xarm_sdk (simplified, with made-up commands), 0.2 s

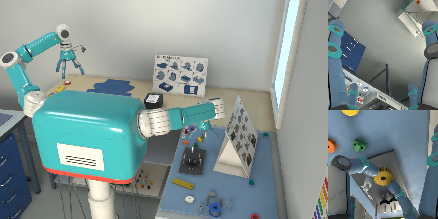R 517 -414 98, 0 0 -100, -90 -43 0, 20, tips 0 -17 111, 85 0 117, 0 16 111, -80 0 119. L 412 308 488, 0 0 -100, 0 -100 0, 126, tips 0 73 123, 73 0 123, 0 -73 123, -73 0 123. Base. Camera -1055 -558 1175, 85 20 -49, 23 -97 0
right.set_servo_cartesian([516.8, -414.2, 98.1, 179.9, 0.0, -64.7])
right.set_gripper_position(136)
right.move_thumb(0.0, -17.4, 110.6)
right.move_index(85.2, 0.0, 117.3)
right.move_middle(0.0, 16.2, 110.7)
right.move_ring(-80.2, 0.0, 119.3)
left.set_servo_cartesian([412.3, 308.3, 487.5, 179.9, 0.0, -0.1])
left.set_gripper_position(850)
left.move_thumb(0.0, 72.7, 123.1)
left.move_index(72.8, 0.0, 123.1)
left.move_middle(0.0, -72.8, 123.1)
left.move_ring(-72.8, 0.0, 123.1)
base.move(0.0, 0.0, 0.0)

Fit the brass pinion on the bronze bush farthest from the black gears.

right.set_servo_cartesian([519.2, -413.8, 96.8, 179.8, 0.0, -64.6])
right.set_gripper_position(32)
right.move_thumb(0.0, -14.8, 108.8)
right.move_index(85.1, 0.0, 117.4)
right.move_middle(0.0, 12.2, 108.5)
right.move_ring(-80.9, 0.0, 119.1)
left.set_servo_cartesian([415.7, 308.2, 486.3, 179.9, 0.1, -0.1])
base.move(-48.4, 0.0, 0.0)
